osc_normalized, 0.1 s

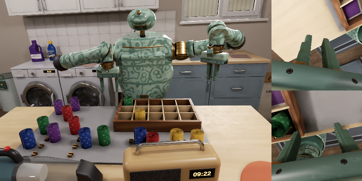R 390 -169 141, 1 1 -100, 0 -100 -1, 64. L 433 341 213, 0 -1 -100, -69 -72 0, 20. Base. Camera 1314 63 504, -92 -9 -37, -8 100 -4

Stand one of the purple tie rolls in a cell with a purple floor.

[-0.011, -0.148, -0.015, 0.000, 0.000, 0.000, -0.17, 0.000, 0.000, 0.000, 0.000, 0.000, 0.000, 0.63, 0.000, 0.000, 0.000]
